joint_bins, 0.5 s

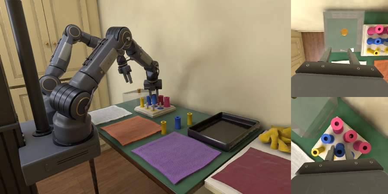R joints -26 57 -15 69 4 42 -30, 625 9 95, 24 25 -94, 70 -71 -1, 30. L joints -6 34 -9 79 -16 52 -1, 595 256 178, 26 -2 -97, -9 -100 0, 53. Torso joints 493. Base. Camera -96 -868 412, 57 77 -27, 79 -61 -7

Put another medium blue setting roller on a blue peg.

130 132 130 128 124 123 130 63 128 128 128 128 128 127 128 123 129 128 128 128
